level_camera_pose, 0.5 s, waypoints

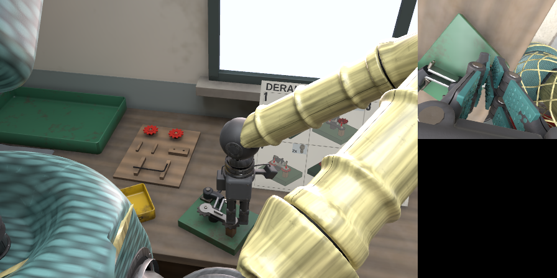R 61 802 719, 0 100 -1, -8 -1 -100, 7. Camera 897, -1 62 78, 100 1 0
R515701430500600499492499400007

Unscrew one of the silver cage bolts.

R514701433500600499580500440000
